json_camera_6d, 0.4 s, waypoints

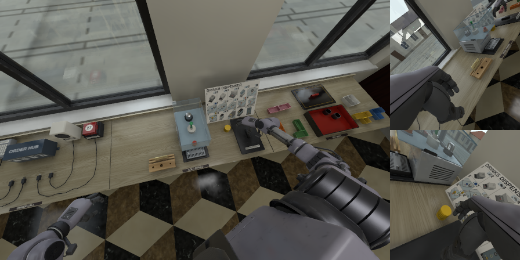R 351 -11 954, 0 39 92, -76 -60 26, 76, tips 15 1 124, 25 92 125, 5 92 125, -11 40 66, -27 37 59. L -452 354 603, 0 39 92, -18 90 -39, 32, tips 15 -23 125, 23 -70 125, 5 -70 125, -11 -40 66, -27 -38 60. Base. Camera 997, 0 -39 -92
{"right": {"position": [0.351, -0.011, 0.954], "rotation": [-0.648, 0.702, -0.297, -0.762, -0.595, 0.255], "gripper": 0.076, "thumb": [0.015, 0.001, 0.124], "index": [0.025, 0.092, 0.125], "middle": [0.005, 0.092, 0.125], "ring": [-0.011, 0.040, 0.066], "little": [-0.027, 0.037, 0.059]}, "left": {"position": [-0.452, 0.354, 0.603], "rotation": [0.983, 0.169, -0.067, -0.182, 0.905, -0.385], "gripper": 0.032, "thumb": [0.015, -0.023, 0.125], "index": [0.023, -0.070, 0.125], "middle": [0.005, -0.070, 0.125], "ring": [-0.011, -0.040, 0.066], "little": [-0.027, -0.038, 0.060]}, "base": [0.000, 0.000, 0.000]}

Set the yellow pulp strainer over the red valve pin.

{"right": {"position": [0.350, -0.011, 0.954], "rotation": [-0.644, 0.702, -0.304, -0.765, -0.593, 0.252], "gripper": 0.076, "thumb": [0.015, 0.001, 0.124], "index": [0.025, 0.092, 0.125], "middle": [0.005, 0.093, 0.125], "ring": [-0.011, 0.040, 0.066], "little": [-0.027, 0.037, 0.059]}, "left": {"position": [-0.452, 0.354, 0.602], "rotation": [0.983, 0.170, -0.066, -0.182, 0.903, -0.390], "gripper": 0.032, "thumb": [0.015, -0.023, 0.125], "index": [0.023, -0.070, 0.126], "middle": [0.005, -0.070, 0.125], "ring": [-0.012, -0.041, 0.066], "little": [-0.027, -0.038, 0.059]}, "base": [0.015, 0.000, 0.119]}
